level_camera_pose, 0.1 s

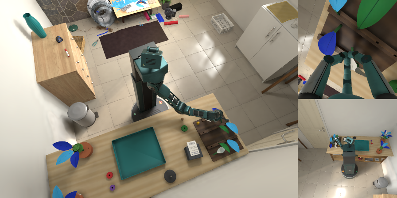R 580 1392 424, 20 98 7, -89 21 -41, 0, tips 0 -6 153, 8 4 154, -8 5 153. Base. Camera 1478, -1 92 40, 100 1 0
R645848356520598507411521459000t500500500i500500500m500500500 B500500500

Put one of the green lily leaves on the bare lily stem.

R645844356520598507411521459000t500506497i493496496m506497497
